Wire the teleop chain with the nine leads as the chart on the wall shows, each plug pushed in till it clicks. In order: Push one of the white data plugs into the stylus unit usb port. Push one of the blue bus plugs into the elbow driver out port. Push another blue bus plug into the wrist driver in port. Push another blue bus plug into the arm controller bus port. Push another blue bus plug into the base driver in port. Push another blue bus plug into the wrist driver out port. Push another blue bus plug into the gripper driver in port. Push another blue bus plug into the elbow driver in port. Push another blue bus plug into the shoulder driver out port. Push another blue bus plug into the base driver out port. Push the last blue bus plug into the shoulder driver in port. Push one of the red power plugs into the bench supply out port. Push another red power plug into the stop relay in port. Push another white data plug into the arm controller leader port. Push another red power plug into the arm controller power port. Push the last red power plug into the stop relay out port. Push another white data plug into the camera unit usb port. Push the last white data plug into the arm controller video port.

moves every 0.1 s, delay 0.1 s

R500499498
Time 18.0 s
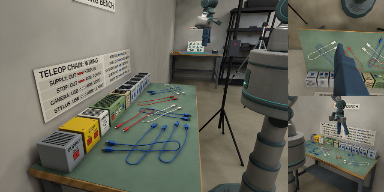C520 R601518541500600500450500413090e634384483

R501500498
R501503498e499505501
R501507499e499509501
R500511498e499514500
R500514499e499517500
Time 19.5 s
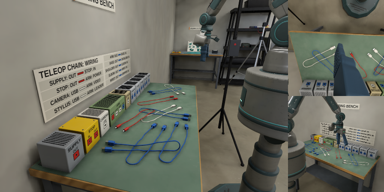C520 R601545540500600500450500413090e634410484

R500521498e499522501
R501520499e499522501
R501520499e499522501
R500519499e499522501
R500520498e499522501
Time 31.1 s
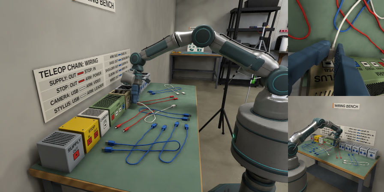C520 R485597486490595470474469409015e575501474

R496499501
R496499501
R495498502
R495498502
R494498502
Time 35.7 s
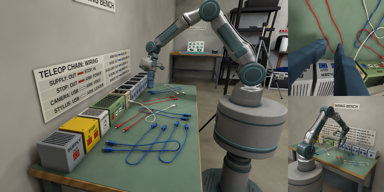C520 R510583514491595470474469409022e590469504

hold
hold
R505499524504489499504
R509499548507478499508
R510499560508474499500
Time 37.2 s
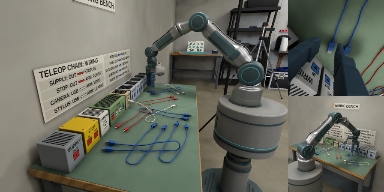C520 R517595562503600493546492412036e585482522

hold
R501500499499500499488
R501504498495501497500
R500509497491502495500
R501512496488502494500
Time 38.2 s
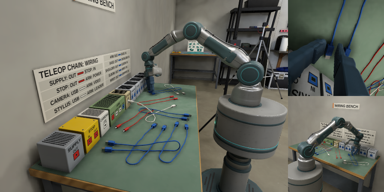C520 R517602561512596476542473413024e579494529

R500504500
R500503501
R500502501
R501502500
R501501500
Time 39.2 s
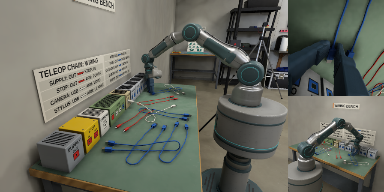C520 R517606561512596476542473414015e578496530

hold
R501482499
R501464500
R503453504500503500500
R505457510500508500500
R510472527500519500500
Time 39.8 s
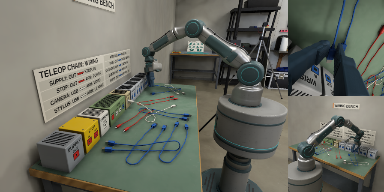C520 R518589563510596475537473411015e583489528

R515489543500530500500
R519502551499536501500
R517508549500535501500
R505514540501528501500
R491519530501519500500
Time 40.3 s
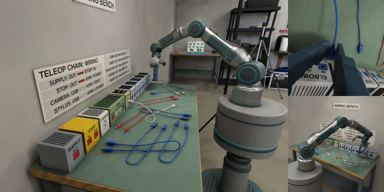C520 R525590587494596473483472406015e590493541

R482520518501510500500
R480517509
R487509502
hold
hold
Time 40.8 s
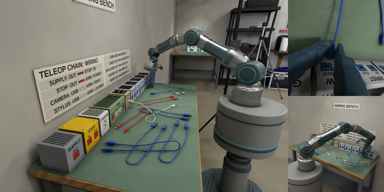C520 R518598593493596474474473407015e586503546

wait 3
R500498498
hold
R500498498
R500498498
hold
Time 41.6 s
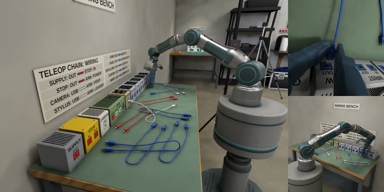C520 R518597593492596474474473407015e586503545

hold
R500499499
R498499501
R496499501
R495499501
R495498501
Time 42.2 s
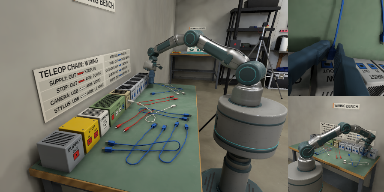C520 R516598594492596474474473407015e585505546

R495498500
R495498500
R495499500
R494499500
R494499500
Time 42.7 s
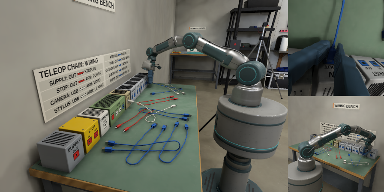C520 R514597595492596474474473407015e584508546

R493499500
R492499501
hold
hold
R498499499
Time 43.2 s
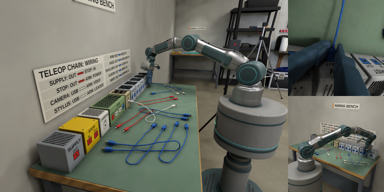C520 R512597595493596474474473407015e582512547

R500499498501500501514
R500499498501500500507
hold
hold
R502495498
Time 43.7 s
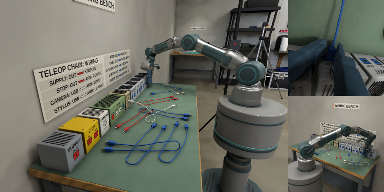C520 R512598595493596474474473407022e582510547

R504482497
R506468493500498500503
R508463481500492500500
R510470467500485500508
R511482453500478500500
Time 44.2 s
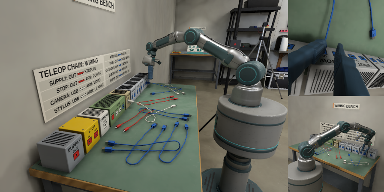C520 R514586590494596474482473405029e585502543

R512493445500473499505
R512498441499471499500
R512500442499471499503
R511508449500474499500
R510517458500479499500
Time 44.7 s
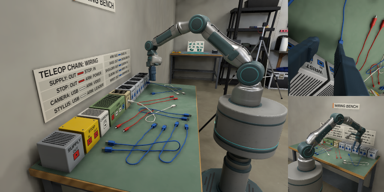C520 R521584559509597475533474409038e586482524

R506526473499487499500
R503528487499494500500
R502519496499498500500
R502506499
R501499499500500500500
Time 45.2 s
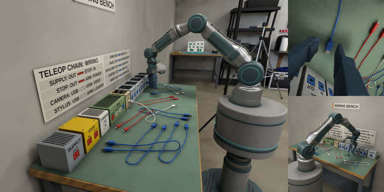C520 R522595551513596476545473415038e583484522

hold
R501500499500500500485
R501509497500502500500
R501518494500503500500
R501518495
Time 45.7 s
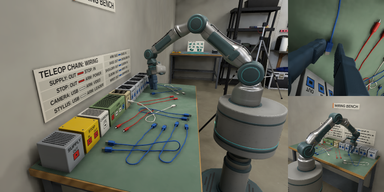C520 R522598550513596476543473414023e583484522

R501513498
R501509499
R501506499500500500496
R500504500
R500503500
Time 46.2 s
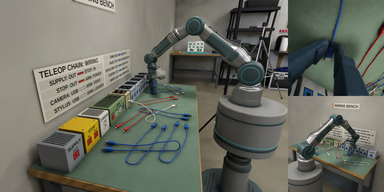C520 R522605550513596475542472414019e581488524

R500503501
R501502500
R501501500
hold
R501501500500500500482
hold
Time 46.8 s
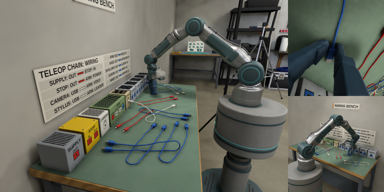C520 R522606550512596476543473414019e580488524

hold
hold
hold
hold
hold
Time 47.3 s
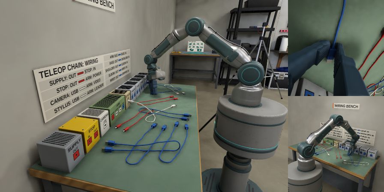C520 R522606550512596476543473414016e580488524

R501482499
R501465499500501500500
R501453499500503500500
R500456500500508500500
R496471503500519500500
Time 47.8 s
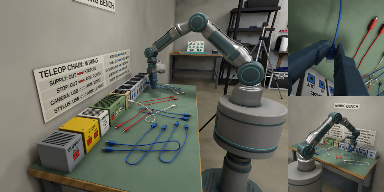C520 R522589550510596475537473411016e586481521

R493488505500530500500
R491501505500535500500
R490508504500535501500
R484515505500528501500
R477519506500519501500
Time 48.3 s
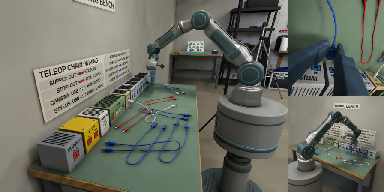C520 R516590553496596473483473405016e587481523

R475520506500510500500
R479516505501504501500
R489508503
R497501500
hold
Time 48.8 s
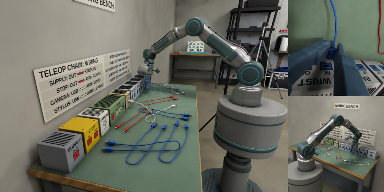C520 R507597556493596474474473407016e582488526

hold
hold
hold
R501499500
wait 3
R500498500
R498498502
R497499503
R496499502
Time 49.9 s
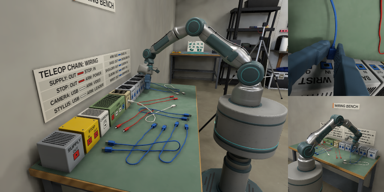C520 R507597556493596474474473407016e581489526

R495499501500500500500
R495498501
R496499500
R495499500
R495498501
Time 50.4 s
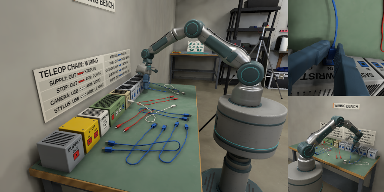C520 R504598557493596474474473407016e580491527

R494498502
R494499502
R493499502
hold
hold
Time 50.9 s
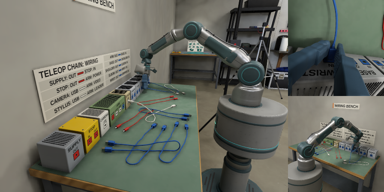C520 R502597558493596474474473407015e578494527

hold
R499499500
R501499500500500501514
R501499500500500500507
hold
hold
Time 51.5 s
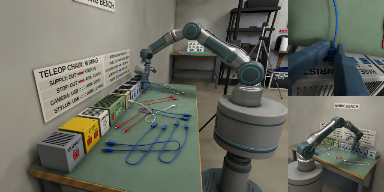C520 R501598558493596474474473407021e578494527

R502495499
R504480497
R508464493500497501500
R515463479500485501500
R521474464500473500503
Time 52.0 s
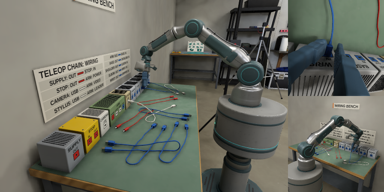C520 R503590557493596474476473407023e581489525

R523488455500465499500
R524498453500462499504
R524502453500461499500
R525502453500461499500
R525502453500461499500
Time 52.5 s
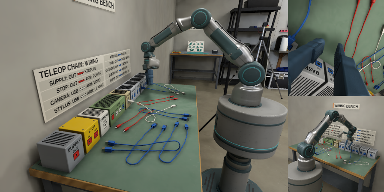C520 R514584534509596475534474410027e584477512

R525502453499461499504
R524501454499461499500
R524501455500461499500
R524501454500462499500
R523501454500462499503
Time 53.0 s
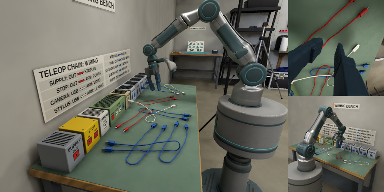C520 R527585507525596490589473462031e589468493

R523501455500462499500
R523502456499462499500
R523501456499462500500
R522501456500462500503
R522501455500462500500
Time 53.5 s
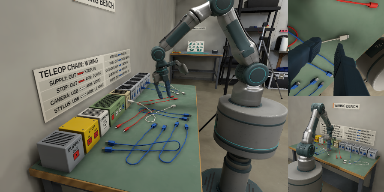C520 R539587482525596509591473531037e596462477

R521502455500462499500
R521501456499462500500
R521504457499464500500
R518514463499469500500
R514522471499476500503
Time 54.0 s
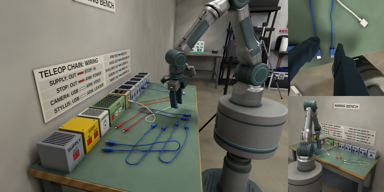C520 R549589458514596524549472583037e604459463

R508517485499487500500
R503505495
hold
hold
hold
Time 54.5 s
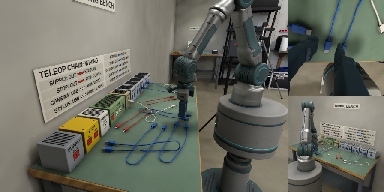C520 R552595452510596525534473590040e603460460

hold
hold
hold
R501499502
hold
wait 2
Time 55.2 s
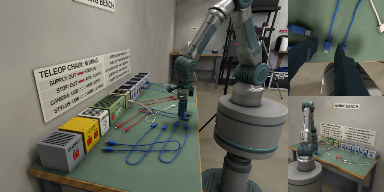C520 R552595453510596525535473590040e603460460

R502509500500499500484
R502518500500497500500
R501519500
R501513500
R501509500
